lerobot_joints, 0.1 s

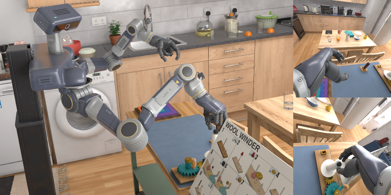R joints 55 77 -56 84 37 -100 52, 586 -431 193, 0 0 -100, 71 -71 0, 25, tips 15 27 124, 23 67 125, 6 67 126, -10 41 66, -22 40 59. L joints 29 89 -46 90 66 -84 74, 590 38 358, 9 -65 -76, -99 -14 0, 50, tips 15 -15 124, 24 -79 125, 6 -80 125, -10 -40 66, -22 -39 59. Torso joints 544. Base. Camera 25 -1522 782, 25 90 -35, 95 -29 -7
{"right_j1.pos": 55.5, "right_j2.pos": 77.1, "right_j3.pos": -55.6, "right_j4.pos": 83.6, "right_j5.pos": 37.0, "right_j6.pos": -99.6, "right_j7.pos": 51.7, "right_grip.pos": 26, "right_thumb_x.pos": 15.2, "right_thumb_y.pos": 26.5, "right_thumb_z.pos": 124.3, "right_index_x.pos": 23.4, "right_index_y.pos": 67.0, "right_index_z.pos": 125.5, "right_middle_x.pos": 6.2, "right_middle_y.pos": 66.7, "right_middle_z.pos": 125.6, "right_ring_x.pos": -9.8, "right_ring_y.pos": 40.7, "right_ring_z.pos": 65.6, "right_little_x.pos": -21.6, "right_little_y.pos": 39.5, "right_little_z.pos": 59.3, "left_j1.pos": 28.8, "left_j2.pos": 89.2, "left_j3.pos": -46.5, "left_j4.pos": 90.2, "left_j5.pos": 66.3, "left_j6.pos": -83.6, "left_j7.pos": 74.3, "left_grip.pos": 52, "left_thumb_x.pos": 15.1, "left_thumb_y.pos": -14.7, "left_thumb_z.pos": 123.8, "left_index_x.pos": 24.0, "left_index_y.pos": -79.3, "left_index_z.pos": 125.3, "left_middle_x.pos": 6.4, "left_middle_y.pos": -79.5, "left_middle_z.pos": 125.0, "left_ring_x.pos": -9.9, "left_ring_y.pos": -40.0, "left_ring_z.pos": 65.9, "left_little_x.pos": -21.6, "left_little_y.pos": -39.4, "left_little_z.pos": 59.2, "t1.pos": 544.3, "forward.pos": 0.0, "left.pos": 0.0, "turn_left.pos": 0.0}

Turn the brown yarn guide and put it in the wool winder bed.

{"right_j1.pos": 52.1, "right_j2.pos": 78.5, "right_j3.pos": -55.2, "right_j4.pos": 82.5, "right_j5.pos": 36.1, "right_j6.pos": -101.7, "right_j7.pos": 54.8, "right_grip.pos": 43, "right_thumb_x.pos": 15.2, "right_thumb_y.pos": 18.5, "right_thumb_z.pos": 124.3, "right_index_x.pos": 23.4, "right_index_y.pos": 75.0, "right_index_z.pos": 125.5, "right_middle_x.pos": 6.2, "right_middle_y.pos": 75.8, "right_middle_z.pos": 125.6, "right_ring_x.pos": -9.9, "right_ring_y.pos": 40.8, "right_ring_z.pos": 65.4, "right_little_x.pos": -21.4, "right_little_y.pos": 39.5, "right_little_z.pos": 59.4, "left_j1.pos": 28.8, "left_j2.pos": 89.1, "left_j3.pos": -46.5, "left_j4.pos": 90.2, "left_j5.pos": 66.3, "left_j6.pos": -83.6, "left_j7.pos": 74.2, "left_grip.pos": 52, "left_thumb_x.pos": 15.2, "left_thumb_y.pos": -14.8, "left_thumb_z.pos": 123.9, "left_index_x.pos": 24.0, "left_index_y.pos": -79.4, "left_index_z.pos": 125.2, "left_middle_x.pos": 6.4, "left_middle_y.pos": -79.5, "left_middle_z.pos": 125.1, "left_ring_x.pos": -9.9, "left_ring_y.pos": -39.9, "left_ring_z.pos": 65.9, "left_little_x.pos": -21.3, "left_little_y.pos": -39.4, "left_little_z.pos": 58.6, "t1.pos": 544.3, "forward.pos": 0.0, "left.pos": 0.0, "turn_left.pos": 0.0}
